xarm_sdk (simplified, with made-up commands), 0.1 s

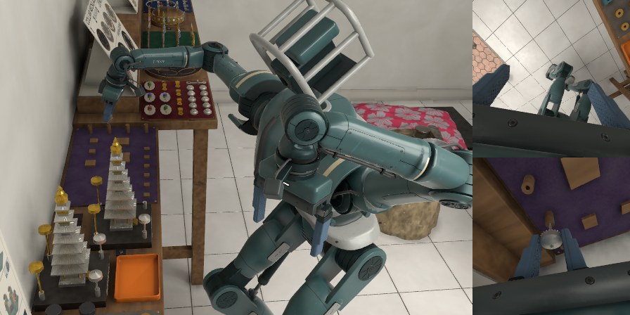R 387 -587 65, 24 -14 -96, 51 86 0, 29. L 323 382 337, 2 3 -100, 37 -93 -2, 110. Base. Camera 728 939 923, -40 -74 -55, -90 44 6
right.set_servo_cartesian([387.0, -587.5, 64.6, -179.9, 16.2, 149.1])
right.set_gripper_position(221)
left.set_servo_cartesian([322.9, 382.4, 337.1, -179.0, -1.7, 21.8])
left.set_gripper_position(850)
base.move(0.0, 0.0, 0.0)

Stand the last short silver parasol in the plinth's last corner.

right.set_servo_cartesian([387.1, -587.5, 64.8, -179.9, 16.2, 149.0])
right.set_gripper_position(3)
base.move(-0.1, 0.0, 0.0)
